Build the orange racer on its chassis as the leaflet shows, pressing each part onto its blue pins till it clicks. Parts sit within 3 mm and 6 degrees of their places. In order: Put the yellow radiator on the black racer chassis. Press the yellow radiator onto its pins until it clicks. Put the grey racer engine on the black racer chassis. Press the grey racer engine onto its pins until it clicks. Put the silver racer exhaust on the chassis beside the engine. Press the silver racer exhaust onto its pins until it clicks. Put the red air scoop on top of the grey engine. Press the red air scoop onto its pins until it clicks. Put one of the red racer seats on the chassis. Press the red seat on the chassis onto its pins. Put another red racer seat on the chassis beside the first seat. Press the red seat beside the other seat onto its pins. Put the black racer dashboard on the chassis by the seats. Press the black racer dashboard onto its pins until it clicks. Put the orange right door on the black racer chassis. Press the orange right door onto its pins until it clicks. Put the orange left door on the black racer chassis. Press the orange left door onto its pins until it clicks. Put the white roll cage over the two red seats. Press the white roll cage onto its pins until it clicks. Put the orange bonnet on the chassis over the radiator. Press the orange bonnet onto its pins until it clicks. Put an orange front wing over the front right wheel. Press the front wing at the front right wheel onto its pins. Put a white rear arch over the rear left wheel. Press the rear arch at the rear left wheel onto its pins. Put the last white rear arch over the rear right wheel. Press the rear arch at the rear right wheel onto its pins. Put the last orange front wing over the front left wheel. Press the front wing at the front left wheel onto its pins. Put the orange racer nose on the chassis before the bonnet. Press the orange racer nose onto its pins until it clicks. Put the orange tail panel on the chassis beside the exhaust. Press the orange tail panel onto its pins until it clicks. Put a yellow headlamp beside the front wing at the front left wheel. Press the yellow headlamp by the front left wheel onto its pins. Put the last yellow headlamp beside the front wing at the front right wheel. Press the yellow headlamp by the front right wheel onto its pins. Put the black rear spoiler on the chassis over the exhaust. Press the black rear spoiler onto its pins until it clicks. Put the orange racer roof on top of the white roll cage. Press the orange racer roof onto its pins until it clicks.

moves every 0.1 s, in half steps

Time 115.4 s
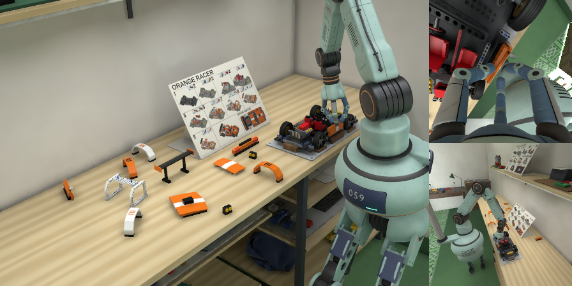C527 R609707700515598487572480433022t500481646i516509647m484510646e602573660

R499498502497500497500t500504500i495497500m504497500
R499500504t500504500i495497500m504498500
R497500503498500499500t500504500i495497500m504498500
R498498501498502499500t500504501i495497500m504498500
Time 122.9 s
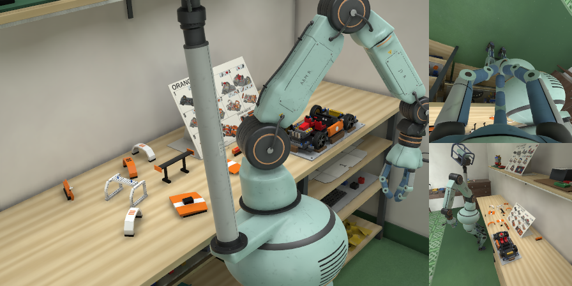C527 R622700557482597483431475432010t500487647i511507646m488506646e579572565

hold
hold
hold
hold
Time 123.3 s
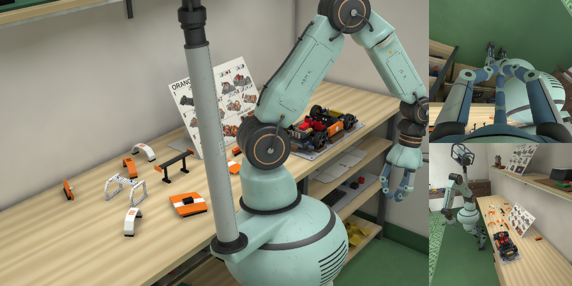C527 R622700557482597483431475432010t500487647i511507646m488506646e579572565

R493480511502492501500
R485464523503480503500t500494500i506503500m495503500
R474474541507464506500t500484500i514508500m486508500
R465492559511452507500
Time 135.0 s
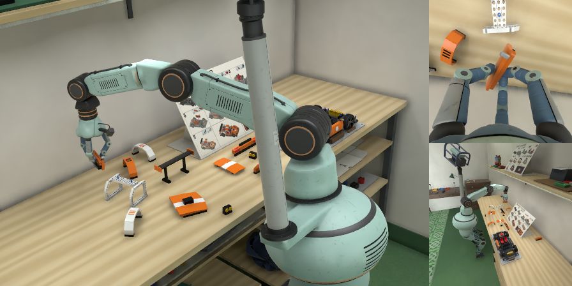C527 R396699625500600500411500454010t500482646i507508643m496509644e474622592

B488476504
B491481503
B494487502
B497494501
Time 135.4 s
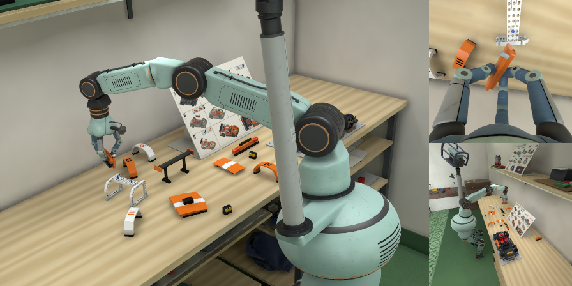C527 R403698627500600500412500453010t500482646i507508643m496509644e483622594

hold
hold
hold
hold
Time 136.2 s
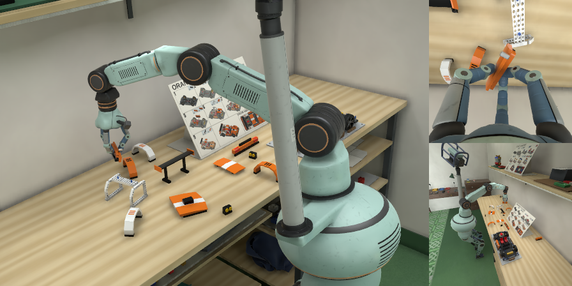C527 R412694631499600500404499472010t500482646i507508643m496509644e488612596

R577474546502554501500
R579476546500556500500
R578476548500556500500
R578476548500554500500
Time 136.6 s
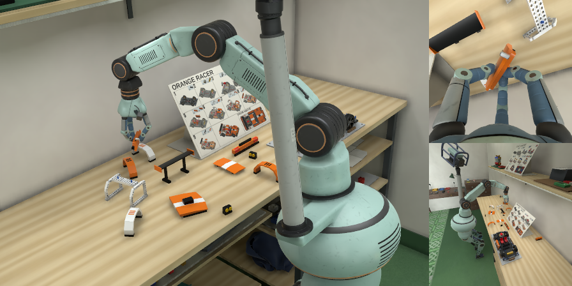C527 R427689641499600501400499509010t500482646i507508643m496509644e499596600

R578474548499556502500
R578474548499556502500
R579474546500556500500
R578476548500556500500
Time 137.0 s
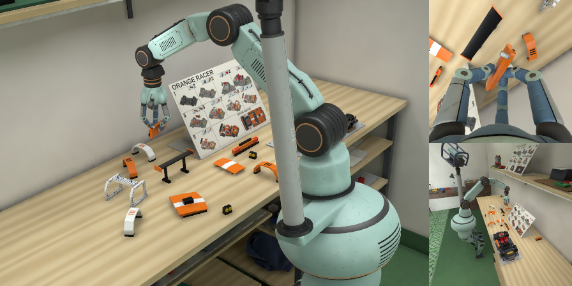C527 R446683652498600502416497554010t500482646i507508643m496509644e510586602

R578476548499556502500
R578476548499556502500
R579474546499554502500
R579474546500554500500
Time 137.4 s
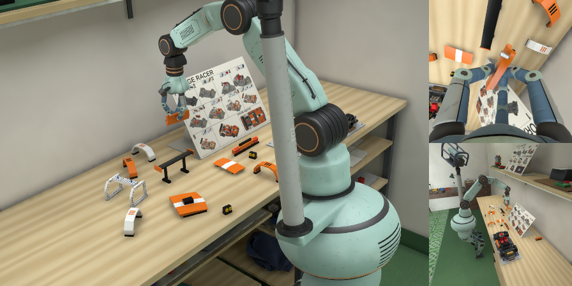C527 R463677663496600502446496584010t500482646i507508643m496509644e520580604

R578476548500556500500
R578478548499556502500
R578478548499556502500
R579482546498556501500
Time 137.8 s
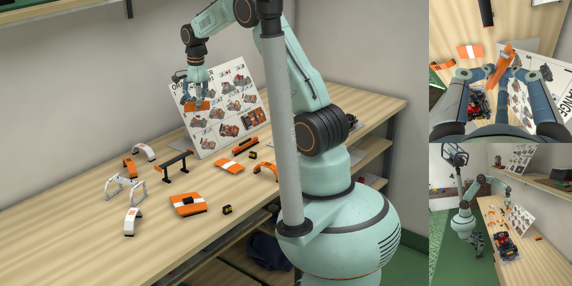C527 R481672674496600503486497599010t500482646i507508643m496509644e529576606

R579488546498556501500
R579496546499558502500
R579504544499558502500
R582510543499558504500
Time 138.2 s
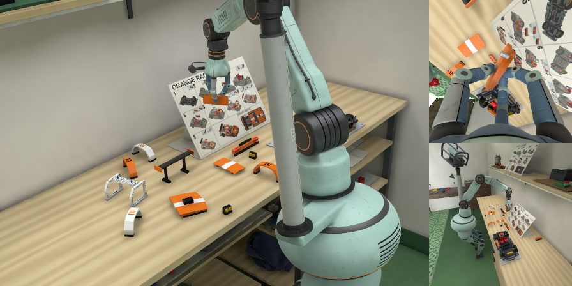C527 R499672684495600503530498595010t500482646i507508643m496509644e536574609

R580520540499556504500
R578526540499556502500
R576528539498556501500
R576532539497556503500
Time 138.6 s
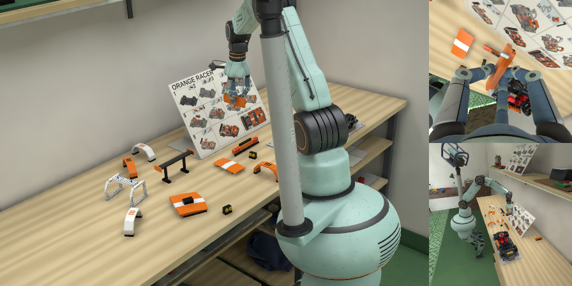C527 R516678693494600504568501573010t500482646i507508643m496509644e541576614

R578534540499556504500
R579532538499556502500
R579532538498556501500
R578532540497558503500
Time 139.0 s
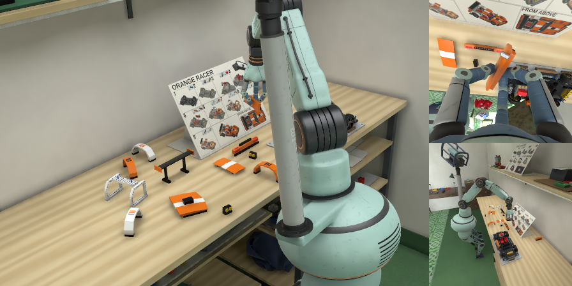C527 R533685701494600504592504538010t500482646i507508643m496509644e547580621

R578532540499558504500
R579532538499556504500
R579534538497556503500
R576532539497556503500
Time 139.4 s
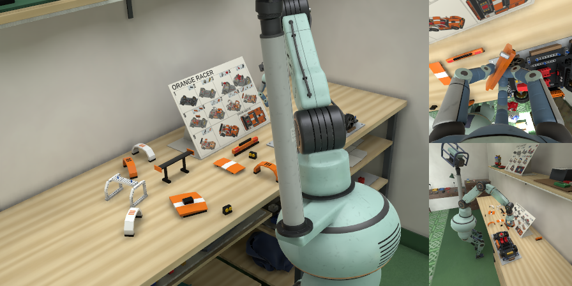C527 R551692710492600505600508495010t500482646i507508643m496509644e555587629

R576532539499556504500
R579532538499556504500
R581532539497556503500
R578532540497556503500
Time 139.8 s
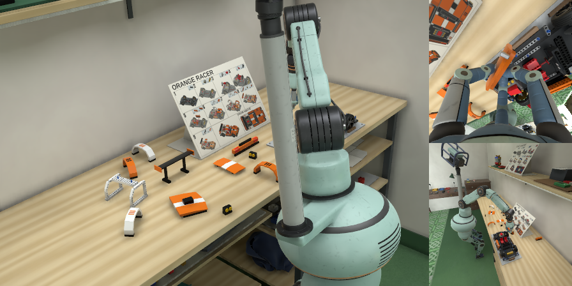C527 R568699718492599506588510453010t500482646i507508643m496509644e564595637

R573532536497554503500
R566534532497548503500
R544538522499532502500
R524542513500516500500
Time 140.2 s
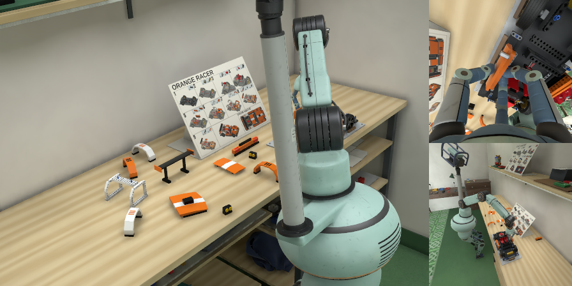C527 R580706724491599506570511430010t500482646i507508643m496509644e571606643

R509528505
R502510501500502500500
hold
hold
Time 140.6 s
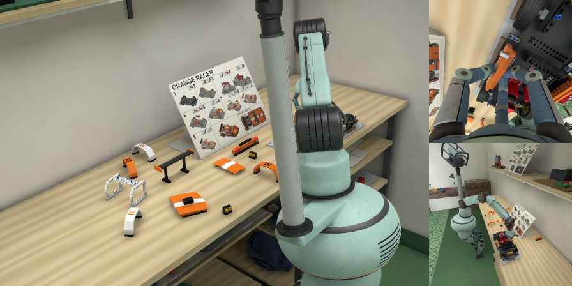C527 R581710725491599506568511428010t500482646i507508643m496509644e572608644

R495502503502498494500
R493508504501498490500
R493510504
R496512501499498498500
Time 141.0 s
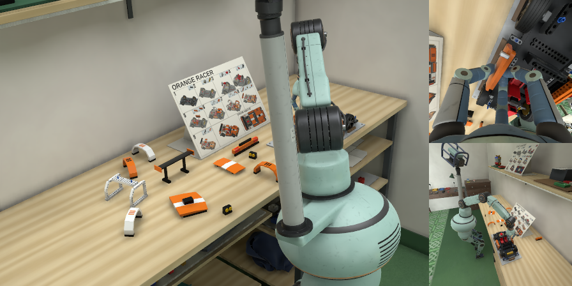C527 R580712725496600506569508428010t500482646i507508643m496509644e570609644

R500512500
R500512500
R500508500
hold
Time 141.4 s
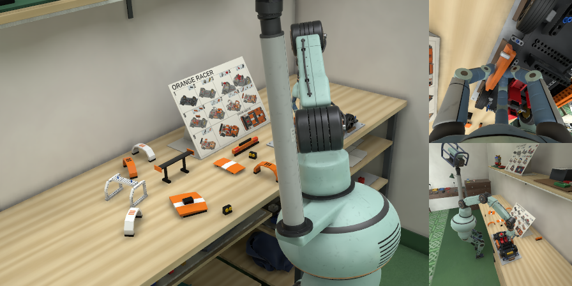C527 R580714725496600506570507429009t500482646i507508643m496509644e570611645

hold
Rt500517492i488490492m514488489
Rt500506498i496497498m505495497
Rt500499500i501500500m499500500
Rt500497500i503502500m497502500
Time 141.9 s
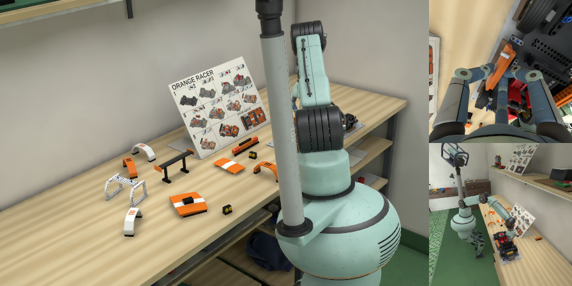C527 R580713725496600506570507429013t500480647i508509643m495509645e570611645

Rt500495500i504502500m496502500
Rt500494500i507502502m487504501
Rt500496500i509502503m486503502
Rt500500499i508502503m489501502
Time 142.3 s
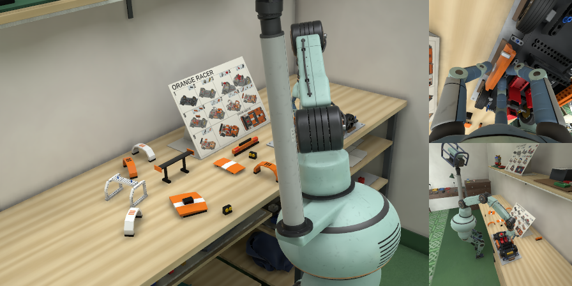C527 R580714725496600506570507429028t500474647i516511645m483513646e570611645

hold
Ri503501501
Rt500501500
hold
Ri501500500
R500498500
R500488500
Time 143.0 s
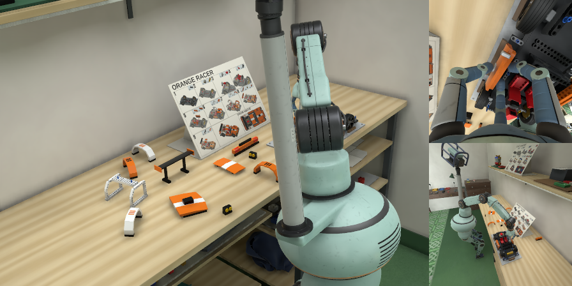C527 R580713725496600506570507429031t500476646i520512646m480512647e570611645

R500476500
R501472498
R500476500
R500486500501500502500
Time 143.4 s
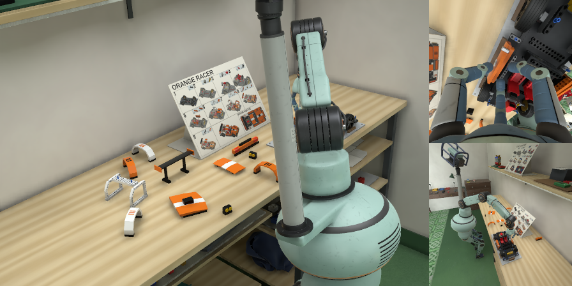C527 R580708725496600506570507429031t500476646i520512646m480512647e570608644

R502496501503500503500t500504500i496498500m504497500
R502500501505498505500
R502500501505498505500t500504500i496497500m504497500
R502500501505498505500t500504500i496497500m505497500
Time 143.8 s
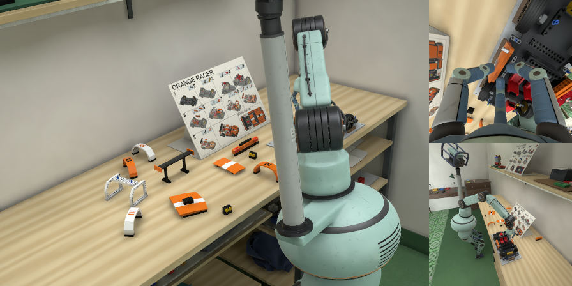C527 R580708725493599509570512430023t500480646i517510646m483509647e571606643

R500500500505498505500t500504500i496497500m505498500
R502498501505498505500t500504500i496498500m505497500
R502498501505498505500t500504500i496498500m505497500
R502500501505498505500t500504500i496498500m505497500
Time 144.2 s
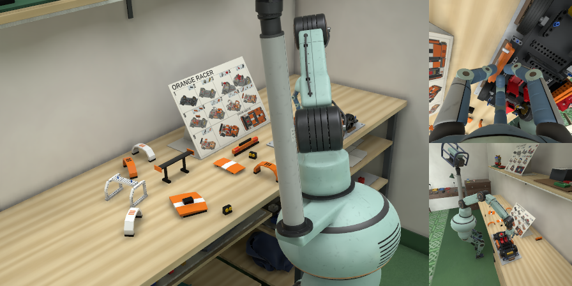C527 R580707726488599512571517431013t500485646i513507647m489507647e572605642

R502500501505498505500t500504500i496497500m505497500
R500500500505498505500t500504501i495497500m505497500
R500500500505498505500t500504501i495497500m505497500
R502500501505498505500t500505500i495497500
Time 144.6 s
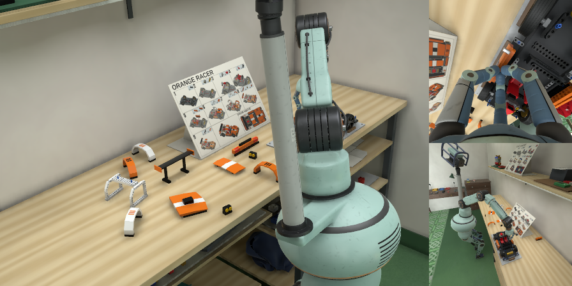C527 R580707726484597516571522433002t500490647i508504647m494503648e574604641

R502500501505498505500t500506499i495498499
Rt500511494i487493492m514492491
Rt500506497i493496496m508495495
Rm507496496
Ri494497497
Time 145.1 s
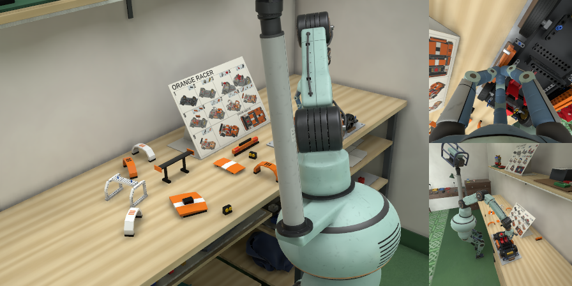C527 R581707726482597518571525434000t500492647i507503647m494503648e574603641

R500502500
R500510500499500502500t500504498m507497496
R499520502497498503500
R499524502i494497497
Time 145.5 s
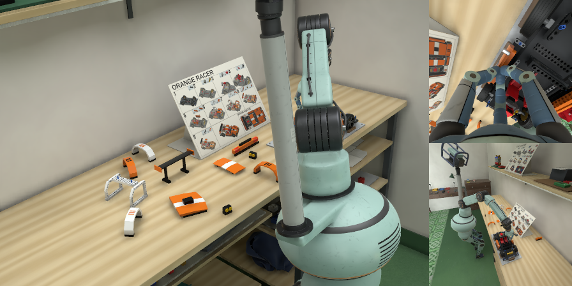C527 R581709726480597517571526434000t500492647i507503647m495503647e575605642

R498530501m506497497
R495536503i495498497
R493538504
R493540504t500505497m506499498
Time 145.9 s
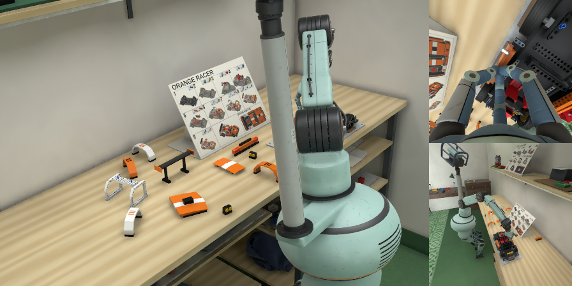C527 R581709726480597517571526435000t500491647i507502646m495501646e575606642

R492542506t500518489i479490486m521490486
R492544506t500530478i466482468m535483468
Rt500537470i460479456m541478454
Rm541478455
R493544504i460479457
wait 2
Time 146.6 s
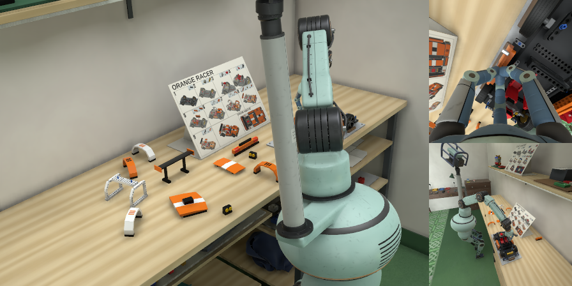C527 R581710726480596518571526435000t500492646i505501644m496501644e575606643

R497506503496502501500t500534474i463480462m538479461
R492502500t500520487i477488482m523488482
R486484496499494498500t500502498i498500498m501500498
R475464487501484496500t500493500i506505501m492505501
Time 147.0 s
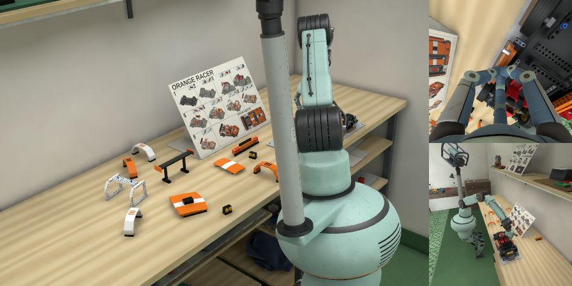C527 R580708725480597515572525435000t500492646i506502645m495502646e574604642

R457466476506468493500t500482500i516511501m483510501
R442480463506454491500t500475500i523514501m476514501
R433486457507446489500t500480501
R430486454509444490500
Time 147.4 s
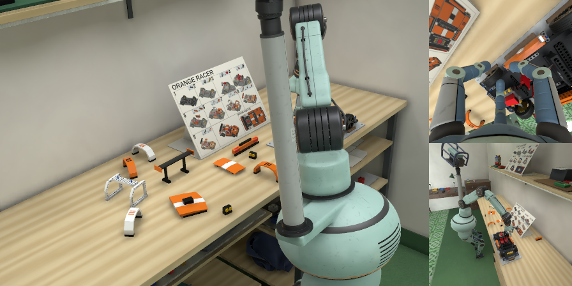C527 R568703718482597514590522462044t500469646i525515646m474515647e567595636

R428486453509442490500
R428488453507442489500
R428488453506442491500
R428486453506440491500
